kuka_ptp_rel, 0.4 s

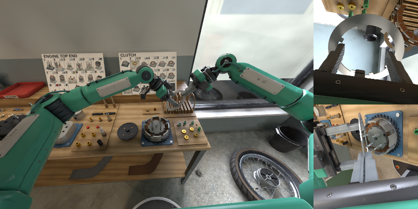R joints 84 57 -70 105 -60 71 48, 569 -178 238, 1 71 -71, -2 -71 -71, 1. L joints 84 19 -76 94 99 -59 -19, 573 -131 202, -1 -71 -71, 100 -2 0, 74. Torso joints 555. Base. Camera 140 -8 546, 76 -5 -65, -7 -100 0

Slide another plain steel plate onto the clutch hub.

R: PTP_REL {A1 0.09, A2 0.06, A3 0.00, A4 0.10, A5 -0.21, A6 0.05, A7 -0.14}
R: GRIP(16.8)
L: PTP_REL {A1 -0.04, A2 -0.19, A3 -0.07, A4 -0.16, A5 -0.09, A6 0.08, A7 0.00}
L: GRIP(83.3)
